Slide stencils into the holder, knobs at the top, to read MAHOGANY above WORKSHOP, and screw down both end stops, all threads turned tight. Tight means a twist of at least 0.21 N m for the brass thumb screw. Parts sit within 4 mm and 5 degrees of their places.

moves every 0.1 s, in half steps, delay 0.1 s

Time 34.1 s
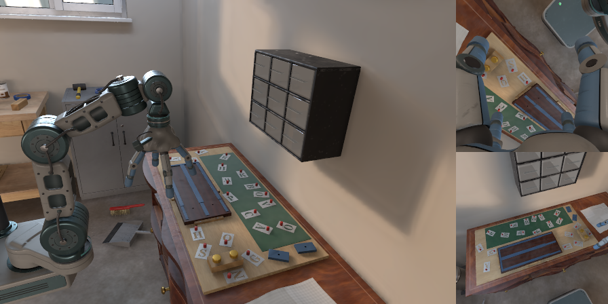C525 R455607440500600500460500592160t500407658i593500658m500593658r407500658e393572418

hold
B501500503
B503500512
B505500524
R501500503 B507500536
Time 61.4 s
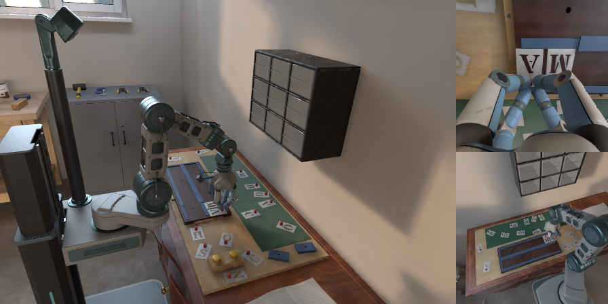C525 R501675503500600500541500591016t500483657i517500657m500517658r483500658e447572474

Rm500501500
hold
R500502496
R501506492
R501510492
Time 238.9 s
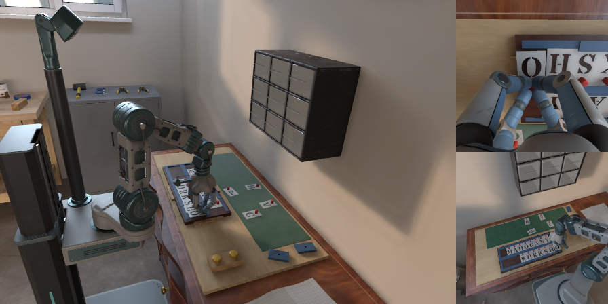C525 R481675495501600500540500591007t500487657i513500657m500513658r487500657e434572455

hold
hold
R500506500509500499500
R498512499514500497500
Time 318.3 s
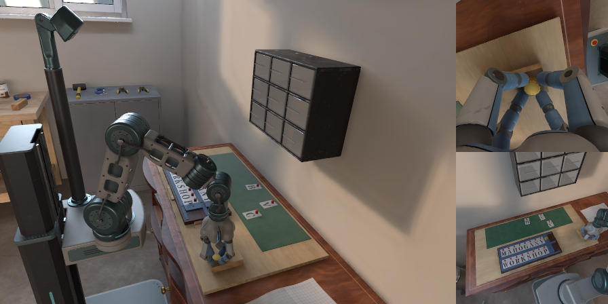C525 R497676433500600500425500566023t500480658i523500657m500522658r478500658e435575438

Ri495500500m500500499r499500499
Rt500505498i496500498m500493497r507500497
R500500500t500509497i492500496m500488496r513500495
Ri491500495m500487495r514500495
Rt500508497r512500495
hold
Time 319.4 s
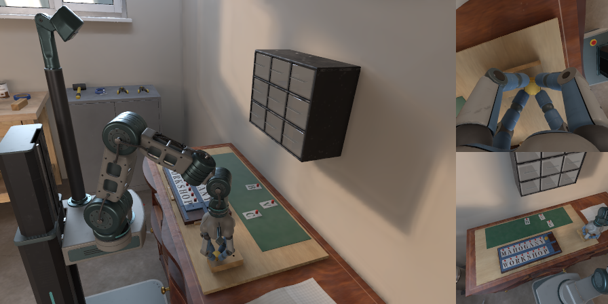C525 R497672433500600500425500566021t500481658i520500657m500521657r480500658e433574438

R478470564500482500500
R472488577500476500500t500509496i489500494m499487494r513500494
R470498583499472502500i487500494m499486494r515500493
R469500580499468502500t500511495i486500493m499484493r516500492
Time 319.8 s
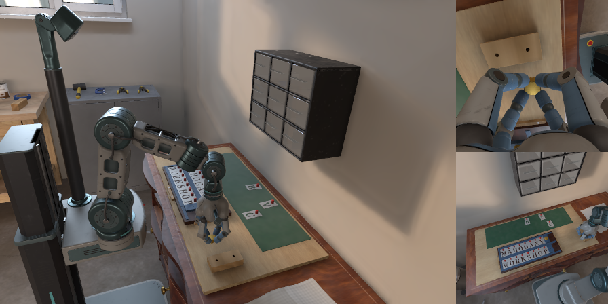C525 R492666447500600500416501554021t500481658i520500657m500521657r480500658e427572441

R471500577502466501500m499484493
R473500575502466501500m499484493
R473500575502466501500m499484492
R474500574500464500500
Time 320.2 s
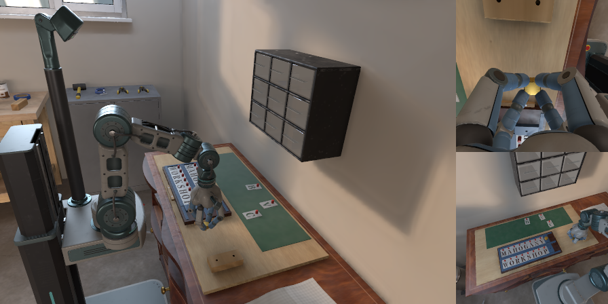C525 R486666464500600500405500532021t500481657i520500657m500521658r480500658e424572443

R474498574500464500500
R474500574502466501500
R473500575502466501500
R471500575502466501500
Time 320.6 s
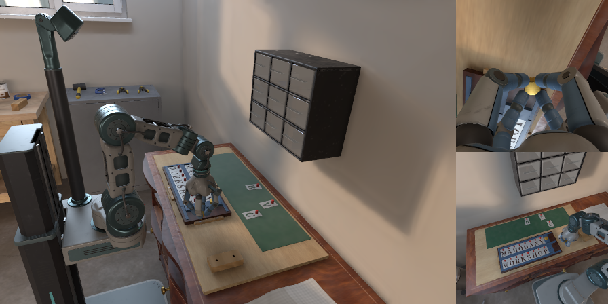C525 R481666479500600500400500507020t500481657i520500657m500521658r480500658e424571445

R470500578499468502500
R471500581500470500500
R472500579502476501500
R474504569502482501500m499484493
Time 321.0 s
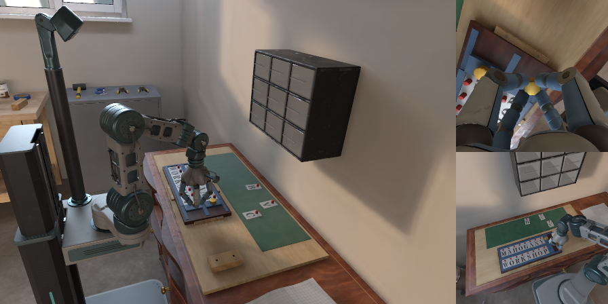C525 R475667496500600499401500484020t500481657i520500657m500521658r480500658e428571449

R483514547500488500500m499484493
R492522525m499484493
R497516507m499484492
R499506502502500501500m499484492
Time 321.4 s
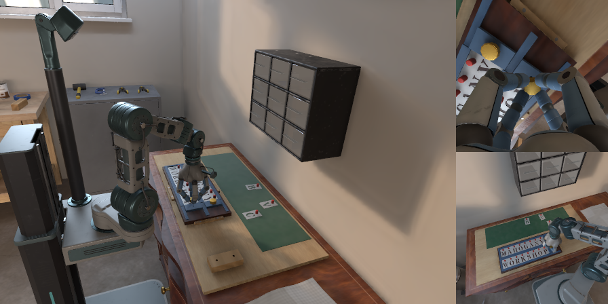C525 R471670505500600499403500477021t500481657i520500657m500521658r480500658e432571454

Rm499484492
Rm499484492
Rm499484492
R500504500m499484492
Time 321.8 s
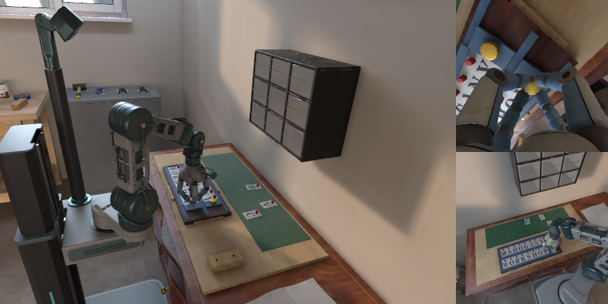C525 R471670505500600500403500477020t500481657i520500657m500521658r480500658e433571454

R500508500m498484492
R502510501m498484492
R502510501m498484492
R500510500m498484492
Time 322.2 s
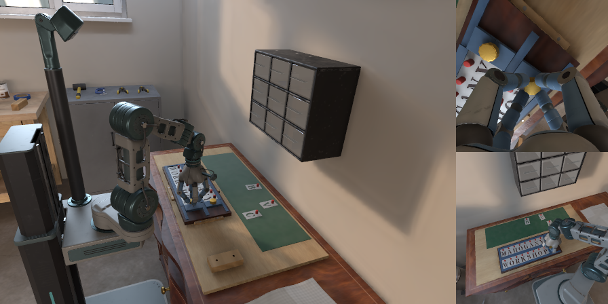C525 R472672505500600500403500477020t500481657i520500657m500521658r480500658e433572455

R498510499m498484492
R500510500m498484492
R500510500m498484492
R500508500m498484492
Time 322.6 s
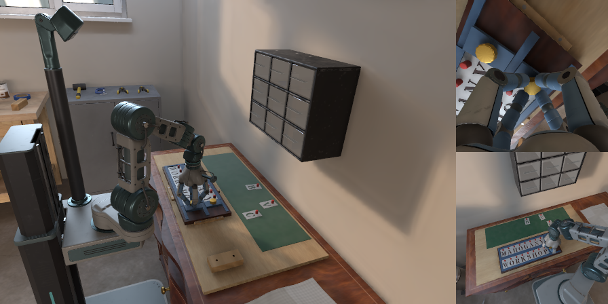C525 R472674505500600500403500477020t500481657i520500657m500521658r480500658e434572456

R500506500m498484492
Rm498485493
Rm498485493
Rm498485493
Rm498485493
R499502502500504500500t500512494i483499491m498482491r518499491
R499502502500522500500t500515492i480499489m498478488r522499488
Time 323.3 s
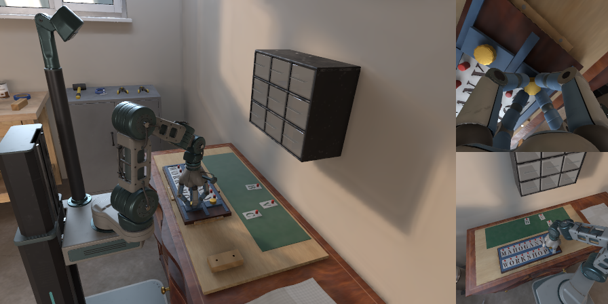C525 R472675505500600500403500477020t500481658i520500657m500521658r480500657e434572456

R499502502500546500500i479499488m498478488r523499488
R497502501500578500500m498478488
R497502501500606500500m498478488
R499502502500618500500m498478488e495506502
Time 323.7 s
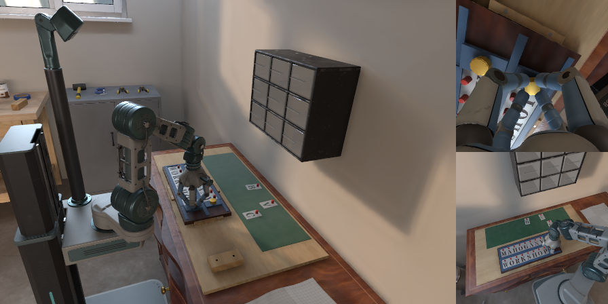C525 R472675505500600500400500509020t500481657i520500657m500520657r480500657e434572456

R499502502500620500500i479499488m498478488
R499502502500622500500i479499488m498478488r522499488
R499502502499622502500m498478488
R499502502500620500500i479499488m498478488
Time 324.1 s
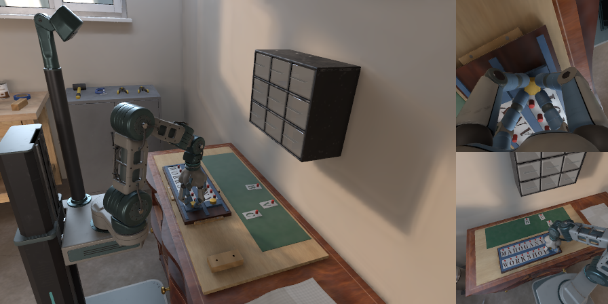C525 R472675505500600500442500582020t500481657i520500657m500520657r480500657e433572456

R499502502500620500500i479499488m498478488
R501502503500622500500i479499488m498478488
R501502503500622500500i479499488m498478488r523499487
R501502503500620500500i479499488m498478488r523499487
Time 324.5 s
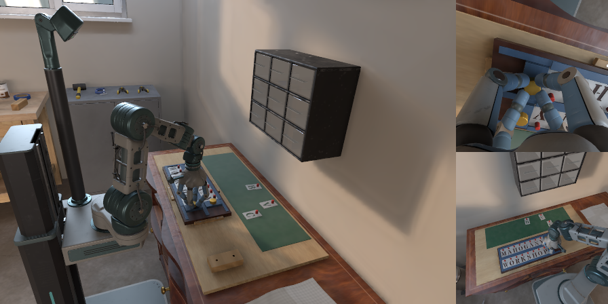C525 R471675505500600500526500597020t500481657i519500657m500520657r480500657e433572456

R501502503502620501500i479499488m498478488r523499487
R501502503502622501500i479499488m498478488r523499487e495506502
R502502501500622500500i479499488m498478488r523499487
R502502501500620500500i479499488m498478488r523499487
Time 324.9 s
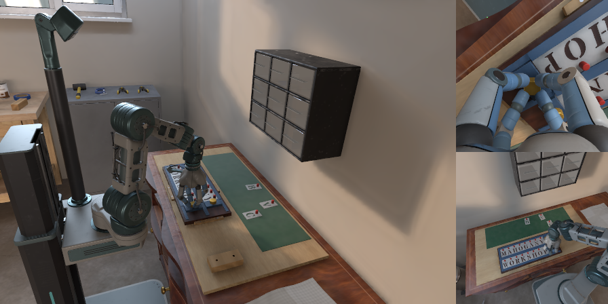C525 R471675505500600500591500542020t500481657i519500657m500520657r480500657e433573456

R502502501500620500500i479499488m498478488r523499487
R502500501503620499500i479499488m498478488r523499487
R502502501503620499500i479499488m498478488r523499487
R502502501500620500500i479499488m498478488r523499487
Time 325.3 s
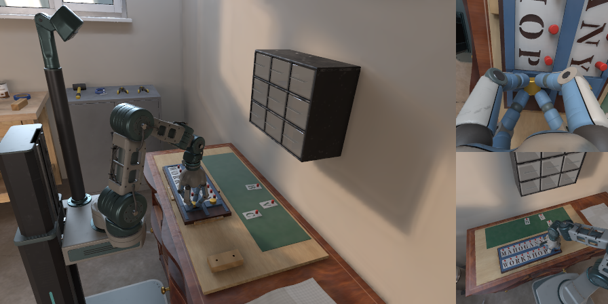C525 R471675505500600500591500458020t500481657i519500657m500520657r480500657e432573457

R502500501500620500500i479499488m498478488r523499487e495508502
R500500500500620500500i479499488m497478488r523499487
R501502498501618498500t500511495i484499492m498483492r518499491
R501502498500606500500t500504498i494500497m499494497r506500497
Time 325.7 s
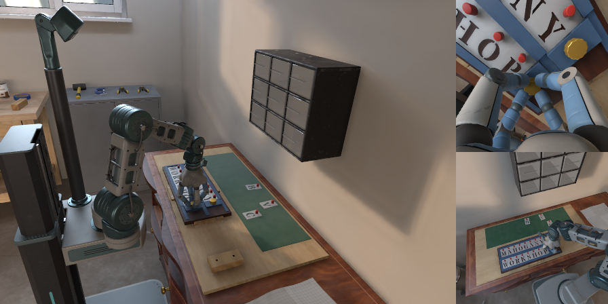C525 R471675505500600500526500403020t500481657i519500657m500520657r480500657e432574457

R500500500500586500500t500499500i501500500m500501500r499500500
R500500500500548500500t500497500i503500500m500503500r497500500
R500500500500510500500t500495500i505500500m500505500r495500500
R500500500500466500500t500492500i507500500m500507500r493500500
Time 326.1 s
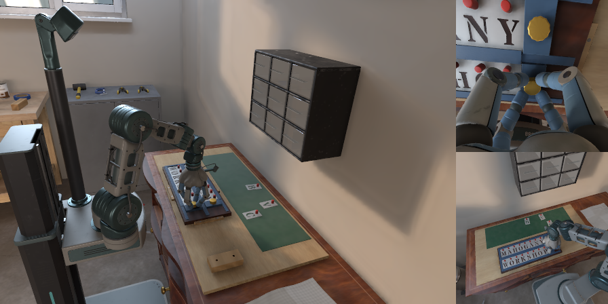C525 R472675505500600500466500406024t500479657i522500657m500523658r478500658e431574457

R500500500500430500500t500494500i505500500m500504500r495500500
R500500500500402500500t500497500
R500498500500386500500
R500500500500378500500
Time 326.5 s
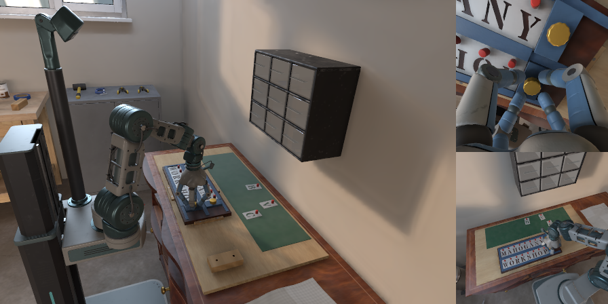C525 R472675505500600500509500400036t500472657i527500657m500528658r472500658e432574457

R500500500500376500500
R500500500500378500500
R500500500500378500500e497502501
R500500500500378500500
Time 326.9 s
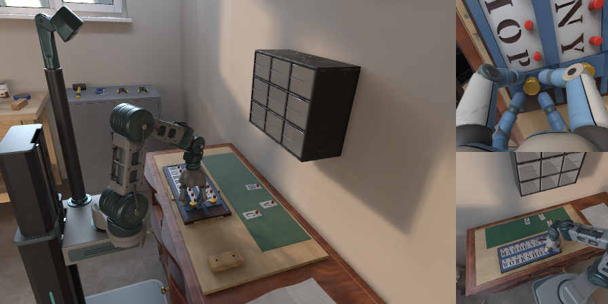C525 R471675505500600500583500445036t500472657i528500657m500528658r472500658e433573456

R498500499500378500500
R502500501499376502500
R500500500499376502500
R500500500500378500500
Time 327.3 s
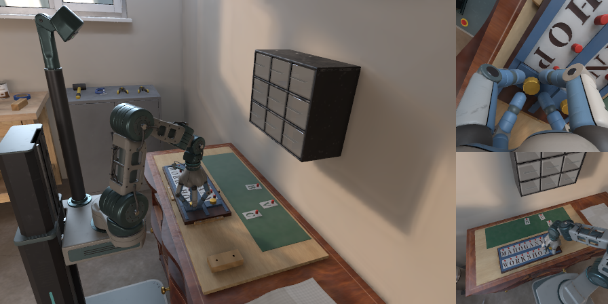C525 R472675505500600500595500530036t500472657i528500657m500528658r472500658e433573457

R500500500500378500500
R500500500500378500500
R500500500500378500500
R500500500500376500500
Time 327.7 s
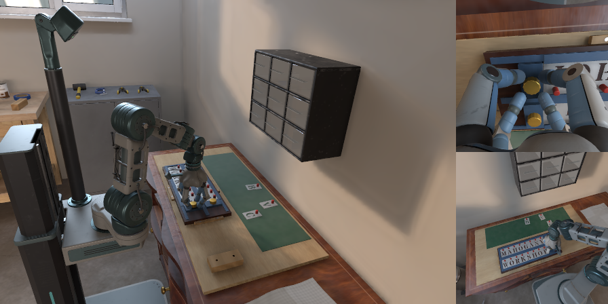C525 R472675505500600500536500593036t500472657i528500657m500528658r472500658e434573456

R500500500500376500500
R500500500501378498500
R500500500501378498500
R500500500498376499500
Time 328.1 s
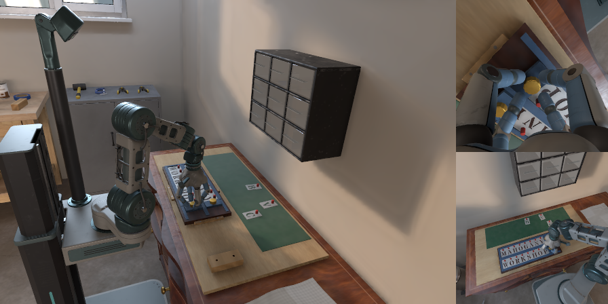C525 R472675505500600500450500587036t500472657i528500657m500528658r472500658e434572456

R500500500498378499500
R500500500500378500500
R500500500500378500500
R500500500500376500500
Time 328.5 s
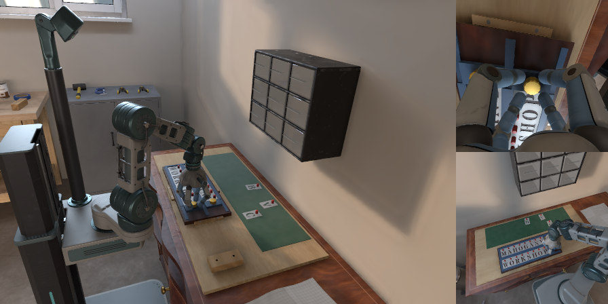C525 R471675505500600500401500515036t500472657i528500657m500528658r472500658e434572456

R499500502500384500500
R500500500500428500500
R500500500500472500500
hold
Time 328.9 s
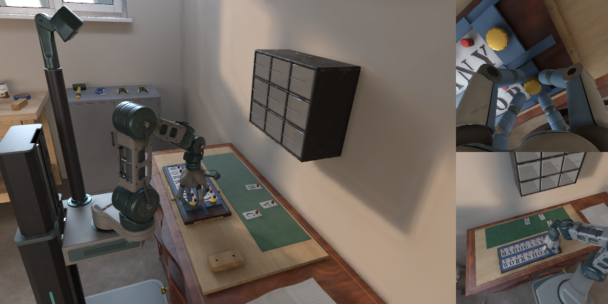C525 R471675505500600500418500443036t500472657i528500657m500528658r472500658e435572457

hold
R500500500500502500500t500505500i496500501m500495500r505500500
R500502500500504500500
R500502500500506500500t500505500i496500500m500495500r505500500
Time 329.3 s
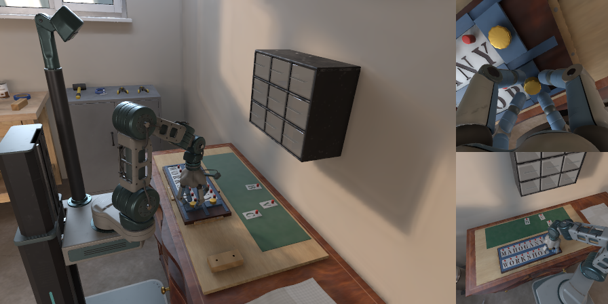C525 R471675505500600500419500442032t500475657i526500657m500526658r474500658e435572457

R500500500500510500500t500505500i495500500m500494500r505500500
R500500500500528500500t500505500i494500500m500495500r505500500
R500500500500550500500t500503500m500497500r505500500
R500500500500578500500i498500499m500497499r502500499
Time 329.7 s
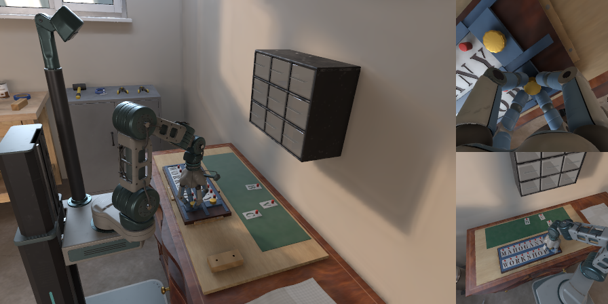C525 R471675505500600500411500454023t500479658i522500658m500522658r479500658e435572457

R498500499500602500500t500507497i490500495m500488495r510500495
R498502499500616500500t500513493i481500490m500480489r518500490
R500500500500618500500t500516491i477500487m500476486r523500487e494506500
R500500500500618500500m500477487r522500488
